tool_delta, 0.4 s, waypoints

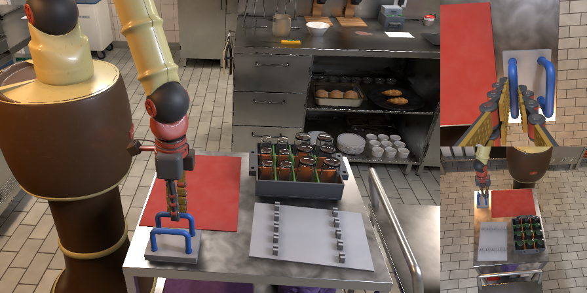R -99 605 666, 0 100 0, -9 0 -100, 11. Base. Camera 699, 0 54 84, 100 0 0

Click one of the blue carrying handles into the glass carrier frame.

R503498447500500501489
